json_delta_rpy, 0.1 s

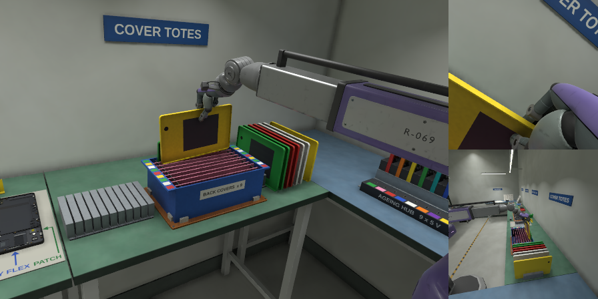R 862 94 251, 23 4 -97, 97 -7 22, 0, tips 17 41 122, 22 53 121, 7 54 122, -8 29 64, -17 31 56. Base. Camera 51 597 539, 74 -55 -38, -57 -82 9

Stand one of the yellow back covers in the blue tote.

{"arm": {"position": {"x": -6.7, "y": -1.8, "z": 3.9}, "rotation": {"roll": 0.9, "pitch": 0.3, "yaw": 0.0}}}
